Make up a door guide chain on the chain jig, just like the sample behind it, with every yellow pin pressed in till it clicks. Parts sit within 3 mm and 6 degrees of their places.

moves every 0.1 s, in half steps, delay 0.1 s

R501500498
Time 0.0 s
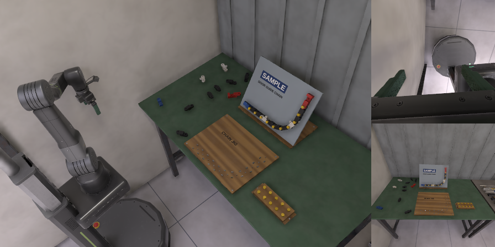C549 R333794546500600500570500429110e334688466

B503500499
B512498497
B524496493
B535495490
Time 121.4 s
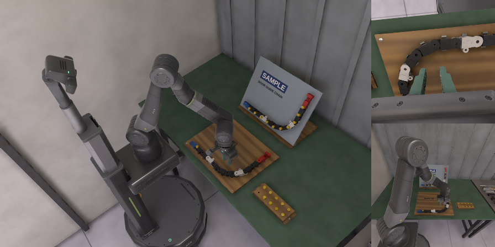C549 R505832467500600501442499581026e452702493

R597500415
R597498417
R590498422
R581500430
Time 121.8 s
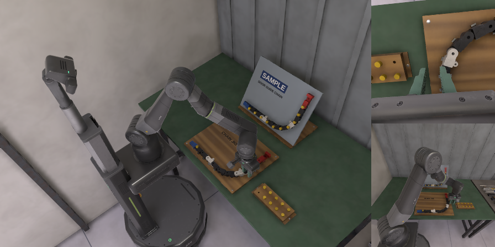C549 R526832448500600501442499581026e466712483

R562508446
R543518463
R520530480
R505536494
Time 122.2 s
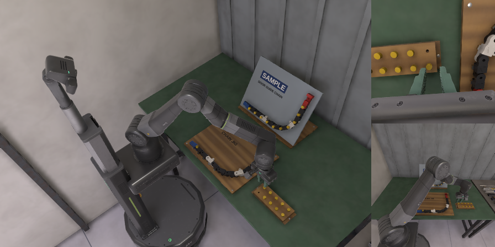C549 R541835436500600500442499581026e477724476

R500530500
R499520502
hold
hold
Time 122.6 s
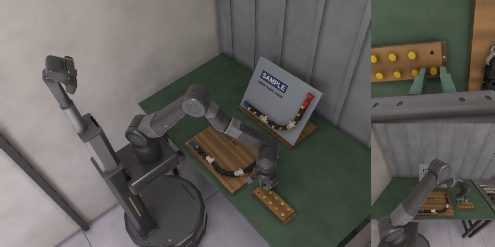C549 R542841435500600500442500581026e478727475

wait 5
R496498502500500500481
hold
R497498500
hold
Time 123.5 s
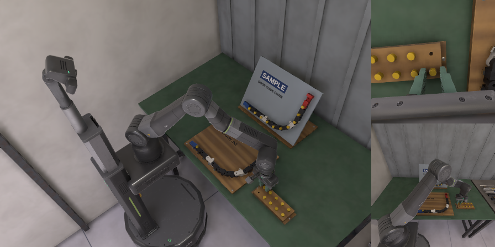C549 R541841436500600500442500581026e478727475

hold
hold
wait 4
R499488502
R496472502
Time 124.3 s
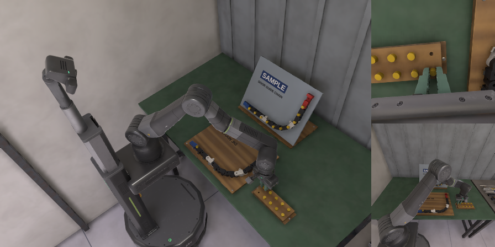C549 R541841435500600500442500581013e478727475

R493452505
R485442511
R465452528
R443468546
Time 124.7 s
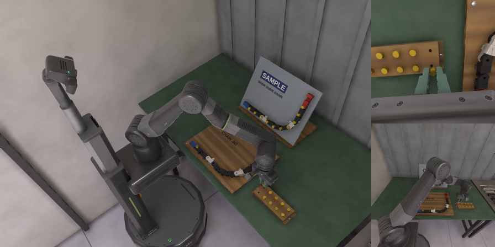C549 R540833436500600500442500581013e474722477

R420484563
R404492578
R395498586
R392498586
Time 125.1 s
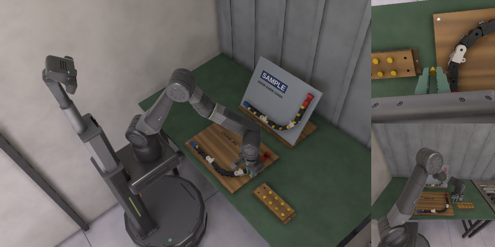C549 R522829451500600500442500581013e459707487

R392498586
R390498588
R390500588
R393500588
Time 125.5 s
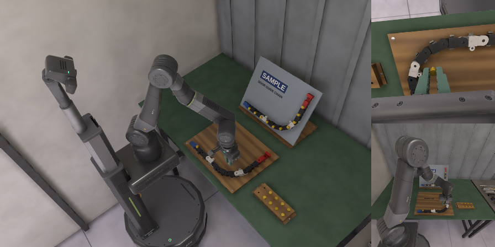C549 R502829467500600500442500581013e447699494

R397498583
R405500577
R424504561
R447510544
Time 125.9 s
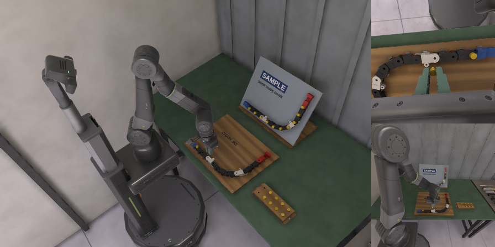C549 R480829484500600500442501581013e432693502

R471516525
R488516511
R497510503
hold
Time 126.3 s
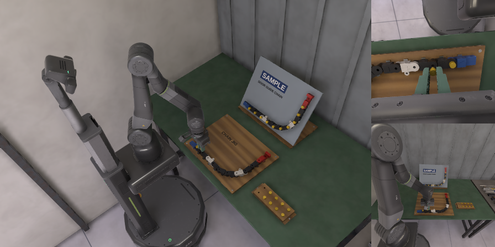C549 R472832491500600500442500581013e429692504

hold
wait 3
R502500501
hold
R500500500
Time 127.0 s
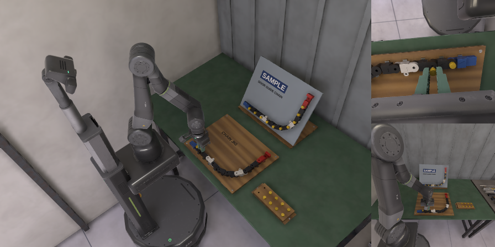C549 R472832491500600500442500581013e430692505

hold
hold
R499508502
R498518499
R498522499
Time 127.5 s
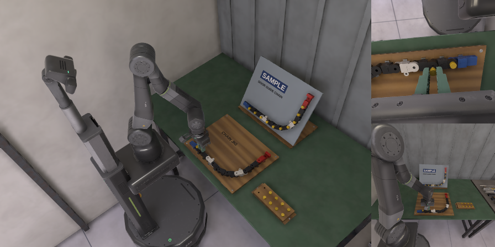C549 R472833491500600500442500581013e433693505

R498518499
R499518502
R499520502
R499518502
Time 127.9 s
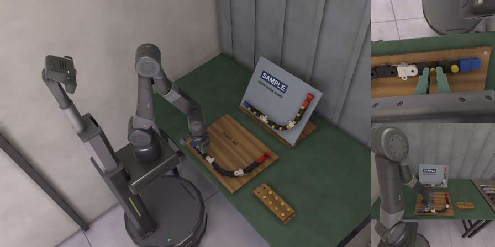C549 R472837490500600500442500581013e437694505

R499520502
R499514502
hold
hold
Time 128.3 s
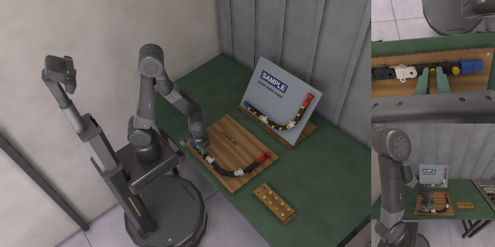C549 R472838490500600500442500581013e438695505

R499506502500500500510
R499500502500500500513
hold
hold
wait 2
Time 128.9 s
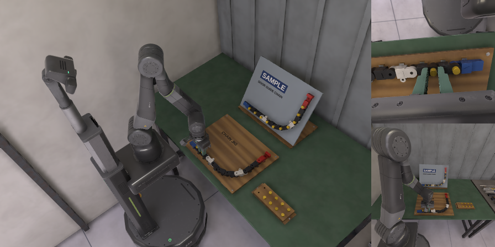C549 R472838490500600500442500581025e438695505

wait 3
R499486502
R500474500
R508470491
R520474477
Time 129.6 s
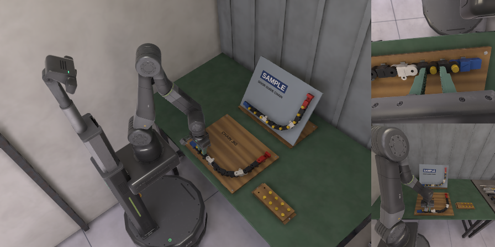C549 R473835490500600500441500581026e433693504

R542484457
R562494437
R582500417
R592500405
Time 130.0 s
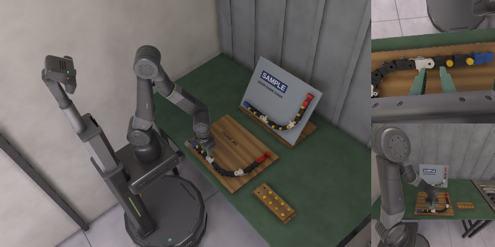C549 R481832482500600500442500581026e437694501

R596500400
R596500400
R597500399
R597498399
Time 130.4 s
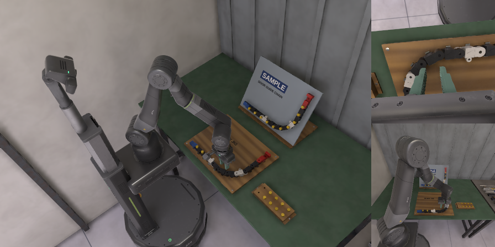C549 R501832461500600501442499581026e451701490

R596498400
R596498403
R594500406
R587500411
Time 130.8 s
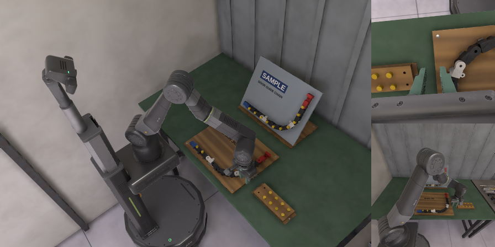C549 R523832440500600501442499581026e465713479

R567506428
R549514449
R526528472
R511538491
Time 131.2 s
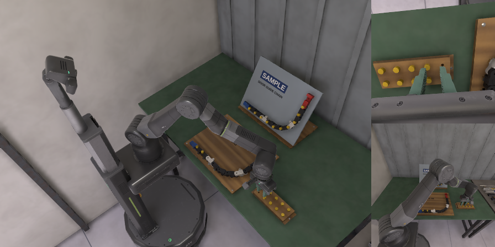C549 R538834424500600500442499581026e475725470

R501534498
R499522502
hold
hold
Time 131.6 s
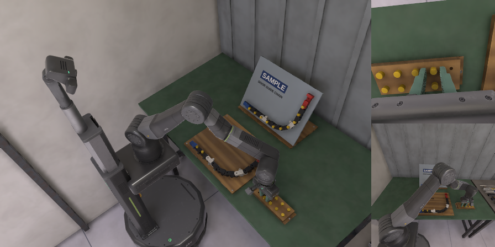C549 R540841423500600500442500581026e478729468

R497500500
hold
hold
R499498502
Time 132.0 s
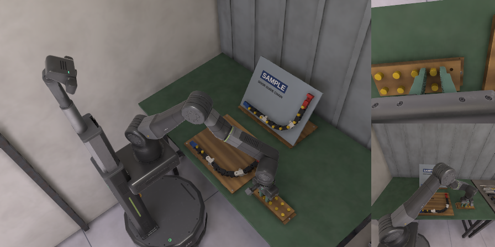C549 R540842423500600500442500581026e478729468

R499496502
R497496503
hold
hold
hold
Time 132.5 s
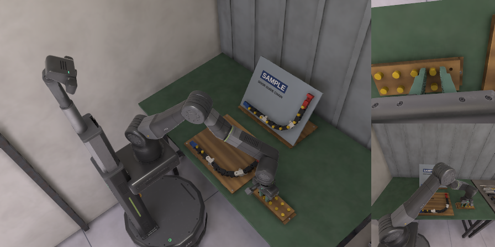C549 R539841423500600500442500581026e478729468

R497498500500500500481
hold
hold
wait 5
R499488502
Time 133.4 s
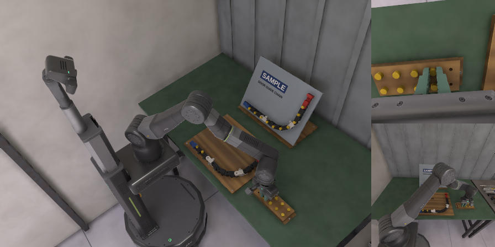C549 R539841423500600500442500581013e478729468

R499474502
R493454505
R488442511
R471450528
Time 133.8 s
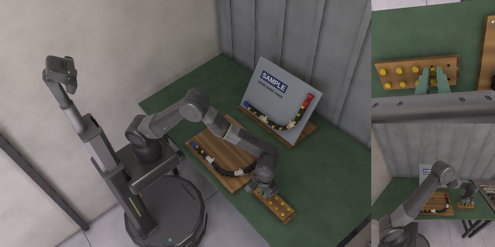C549 R539835423500600500442500581013e476727469

R452468546
R431484568
R416492583
R406496591
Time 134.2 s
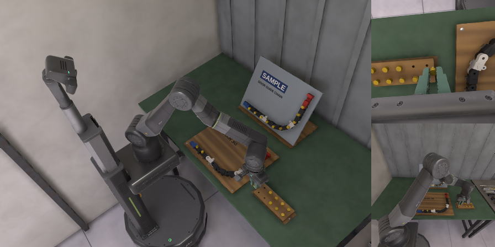C549 R528829435500600500442500581013e467716476

R404498594
R404500594
R401500594
R402498595
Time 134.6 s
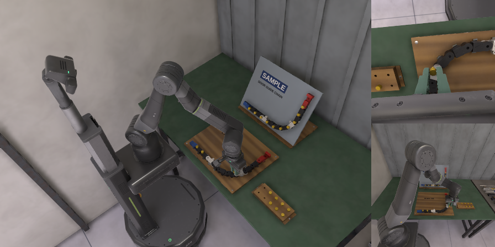C549 R507829454501600500442501581013e454704486

R404498594
R409498588
R417500582
R434506565
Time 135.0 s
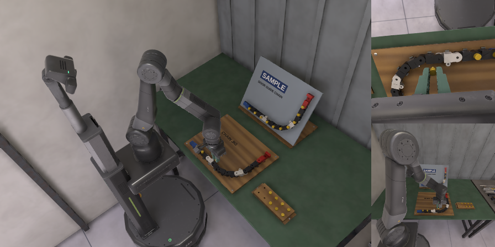C549 R485829475500600500442501581013e436694498

R454510545
R476514525
R491516511
R497510503
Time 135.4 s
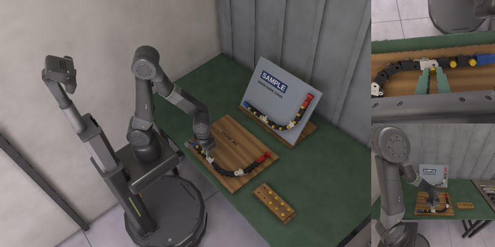C549 R479832482500600500442500581013e435694501

hold
hold
R499508502
R500518503
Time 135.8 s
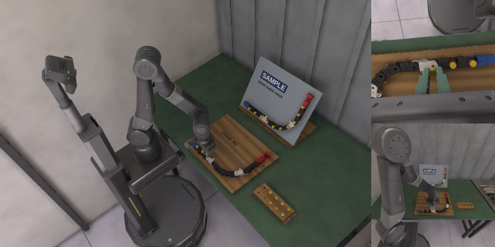C549 R479833482500600500442500581013e436694501

R500522503
R499518502
R497518500
R499520502
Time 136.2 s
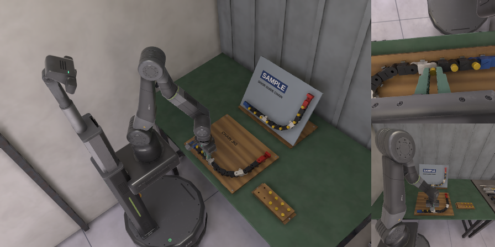C549 R479837482500600500441500581013e440696500

R499518502
R499518502
R499514502
hold
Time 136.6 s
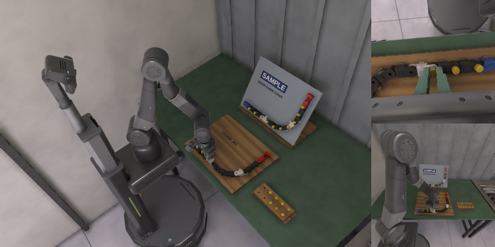C549 R479838482500600500441500581013e442697500

hold
R499504502502500501510
R499500502502500501513
R499498502
hold
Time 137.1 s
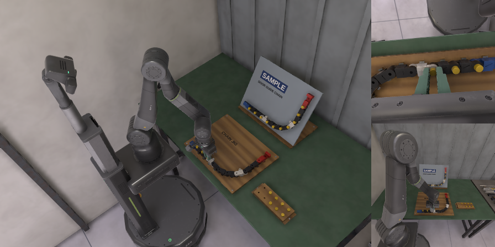C549 R479838482500600501441499581026e442697500

hold
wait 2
R499488502
R500476500
R507470492
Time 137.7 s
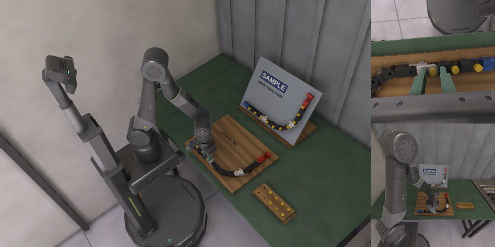C549 R479837482500600501441499581026e439695500

R516472485
R537484469
R559494453
R582500436
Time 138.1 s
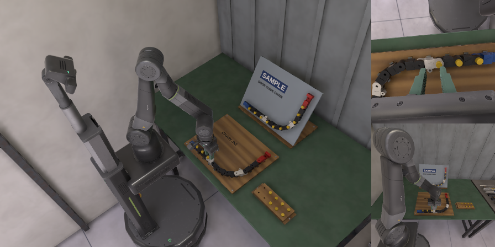C549 R485832477500600501441499581026e441696497

R596500425
R602500418
R602500418
R602498418
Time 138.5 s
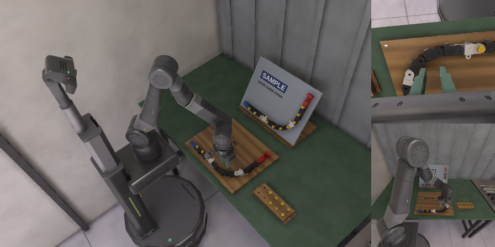C549 R503832463499600501441499581026e452702491

R602498418
R603498417
R600500417
R595500423
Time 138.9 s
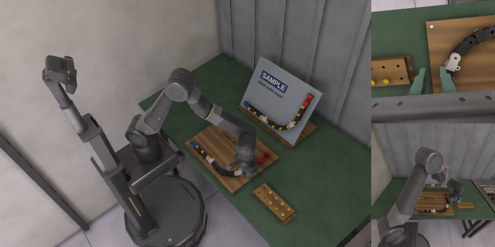C549 R528832443499600501441499581026e469716479

R584500433
R566506448
R544518464
R523530480498500499500
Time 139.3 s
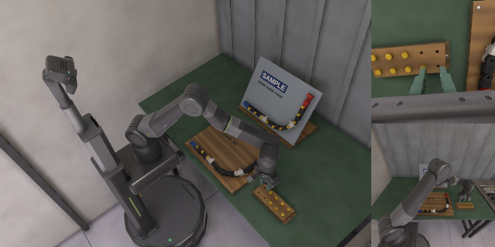C549 R543833431499600501441499581026e477726474

R507536492
R500530500
R499520502
R499508502
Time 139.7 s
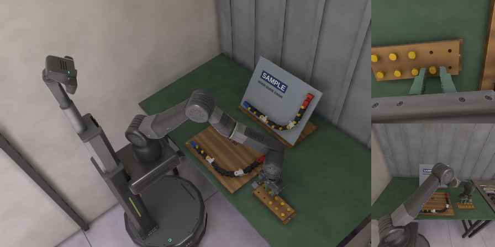C549 R547840428499600500441499581026e481732471

R497502500
hold
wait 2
R499498502500500500481
hold
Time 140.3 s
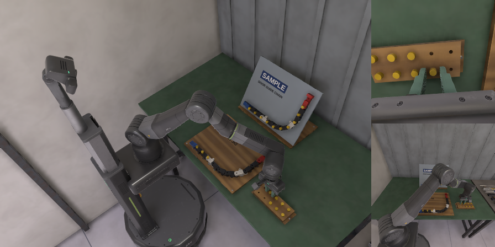C549 R547841428500600500441500581026e482732471

hold
hold
hold
hold
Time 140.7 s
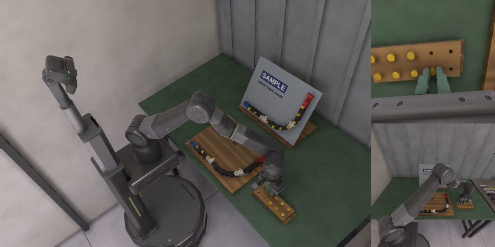C549 R547841428500600500441499581013e482732471

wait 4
R496498499
hold
hold
R496486502
R496472502
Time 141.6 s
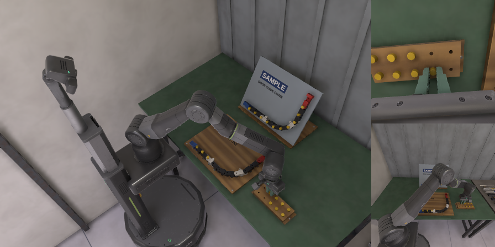C549 R547841428500600501441499581013e481732471

R490452505
R482440511
R461450527
R438470544
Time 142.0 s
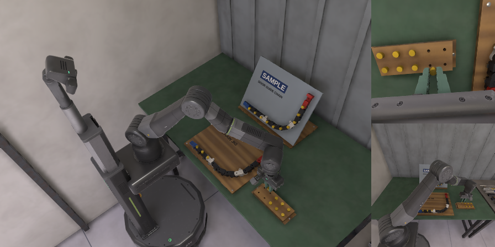C549 R543830431500600500441500581013e476724474

R414486563
R398492576
R389496584
R386498584
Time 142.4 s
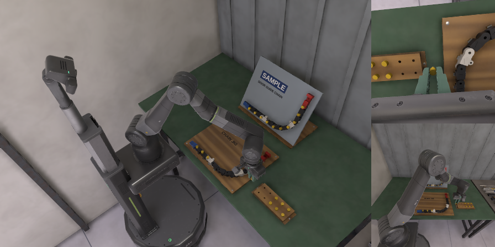C549 R526829444500600500441500581013e466713480

R386500584
R387500582
R390498579
R399498574
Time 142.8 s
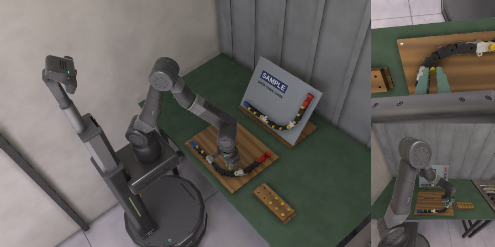C549 R501829461500600500441500581013e450701490

R420504560
R442510543
R466516524
R485516511
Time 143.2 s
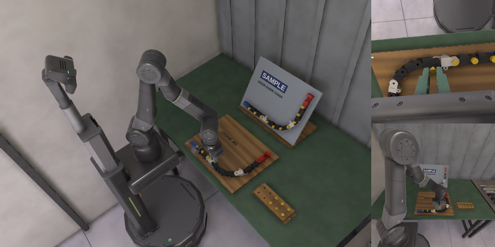C549 R485831472500600500441500581013e439695496

R496510505
hold
hold
R500508500
